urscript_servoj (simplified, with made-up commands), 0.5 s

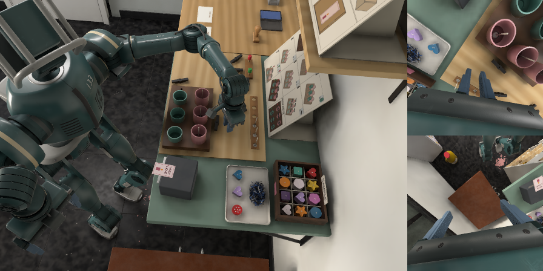R joints -8 131 34 99 -45 101 -151, 356 -322 317, 0 0 -100, 0 100 0, 110. L joints 97 41 -85 82 -86 101 -89, 528 241 128, -1 0 -100, -76 65 0, 19. Torso joints 371. Base. Camera 719 -362 1031, -23 49 -84, 88 48 4
right: servoj([-0.1370, 2.2928, 0.5888, 1.7363, -0.7852, 1.7598, -2.6272])
right: rq_move(0)
left: servoj([1.6967, 0.7204, -1.4780, 1.4235, -1.4984, 1.7623, -1.5591])
left: rq_move(210)
set_torso([0.371])
set_base([0.000, 0.000, 0.0000])

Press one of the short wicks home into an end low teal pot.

left: servoj([1.6665, 0.4947, -1.5109, 0.8195, -1.5852, 1.7053, -1.9479])
set_base([0.000, 0.000, 0.0001])
